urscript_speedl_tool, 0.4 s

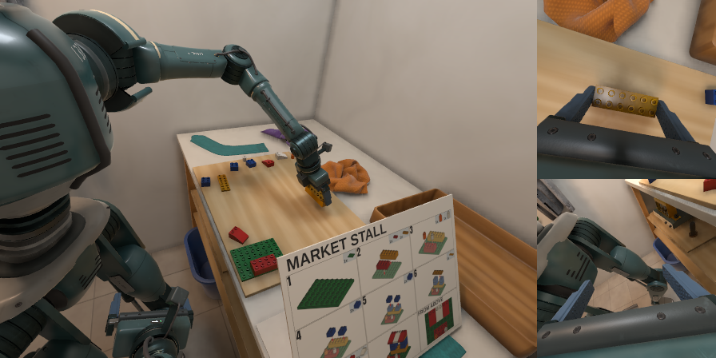R -199 510 282, -42 42 80, 89 35 28, 110. L 202 494 657, 39 90 20, 48 -2 -88, 94. Base. Camera 1361, 5 57 82, 100 -8 0

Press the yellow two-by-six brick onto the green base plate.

speedl(in_tool([0.000, 0.000, 0.000, 0.00, 0.00, 0.00]), a=5) # right
rq_move(0) # right
speedl(in_tool([-0.188, 0.079, -0.095, -0.55, -0.03, 1.21]), a=5) # left
rq_move(59) # left
set_base([0.000, 0.000, 0.000])
